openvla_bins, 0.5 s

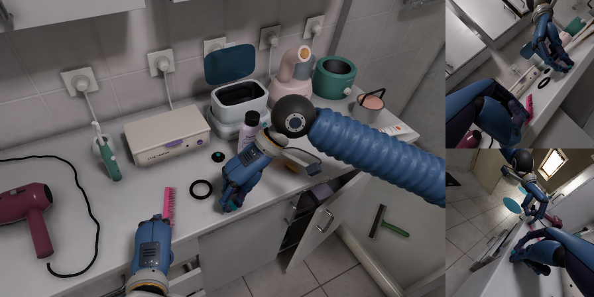R 44 120 679, -5 68 73, -90 29 -33, 0, tips 21 51 142, 24 78 142, 7 34 81, -9 31 71. L -120 182 617, -8 11 99, 8 99 -11, 0, tips 22 -47 90, 15 -42 142, 7 -35 80, -9 -31 70. Camera 599, 1 -67 -74

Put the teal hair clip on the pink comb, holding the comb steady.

128 128 128 128 128 128 0 128 128 128 128 127 128 128 128 128 128 128 128 128 128 128 128 128 128 0 128 128 128 127 129 128 128 128 128 128 128 128
